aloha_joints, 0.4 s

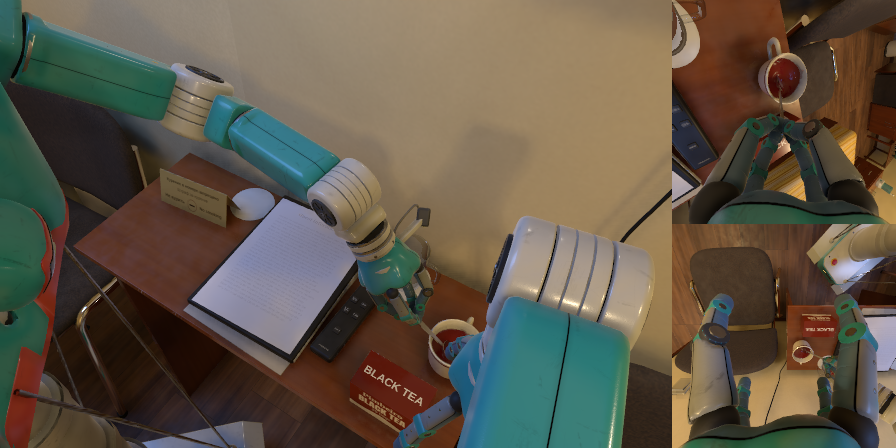R joints 81 47 -68 85 91 -92 -36, 518 -197 1066, 0 0 -100, 0 100 0, 126, tips 0 -73 123, 72 0 123, 0 72 123, -72 0 123. L joints 50 20 -54 81 42 -63 -134, 544 22 889, 40 -36 -84, 87 -14 47, 0, tips 0 2 121, 5 0 122, 0 -7 122, -7 0 122. Torso joints 529. Camera 368 -325 1517, 12 64 -76, 98 -21 -2
[0.868, 0.355, -0.937, 1.412, 0.733, -1.093, -2.330, 0.00, 0.000, 0.002, 0.121, 0.005, 0.000, 0.122, 0.000, -0.007, 0.122, -0.007, 0.000, 0.122, 1.416, 0.818, -1.192, 1.477, 1.581, -1.612, -0.633, 1.00, 0.000, -0.073, 0.123, 0.072, 0.000, 0.123, 0.000, 0.072, 0.123, -0.072, 0.000, 0.123, 0.529]

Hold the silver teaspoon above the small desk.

[0.835, 0.325, -0.938, 1.349, 0.684, -1.013, -2.359, 0.00, -0.001, -0.015, 0.108, -0.023, -0.007, 0.099, -0.005, 0.031, 0.080, 0.033, -0.001, 0.066, 1.417, 0.818, -1.192, 1.478, 1.582, -1.613, -0.632, 1.00, 0.000, -0.073, 0.123, 0.072, 0.000, 0.123, 0.000, 0.072, 0.123, -0.072, 0.000, 0.123, 0.529]
